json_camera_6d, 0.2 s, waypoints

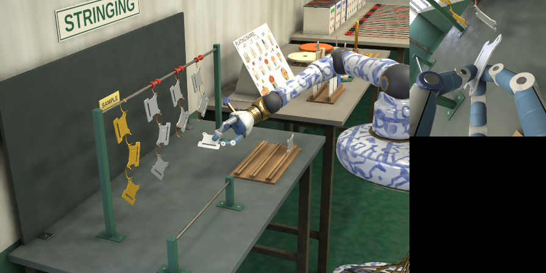R 37 11 1863, -76 50 -42, 5 68 73, 0, tips 0 -9 147, 6 5 146, -5 4 146. Base. Camera 855, -4 -92 -38
{"arm": {"position": [0.037, 0.011, 1.863], "rotation": [-0.650, -0.534, 0.540, 0.047, 0.681, 0.731], "gripper": 0.000, "thumb": [0.000, -0.009, 0.147], "index": [0.006, 0.005, 0.146], "middle": [-0.005, 0.004, 0.146]}, "base": [0.000, 0.000, 0.000]}

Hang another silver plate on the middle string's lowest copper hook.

{"arm": {"position": [0.021, 0.008, 1.860], "rotation": [-0.716, -0.567, 0.407, -0.168, 0.707, 0.687], "gripper": 0.001, "thumb": [0.000, 0.005, 0.139], "index": [-0.009, -0.005, 0.135], "middle": [0.010, -0.006, 0.135]}, "base": [0.000, 0.000, 0.000]}
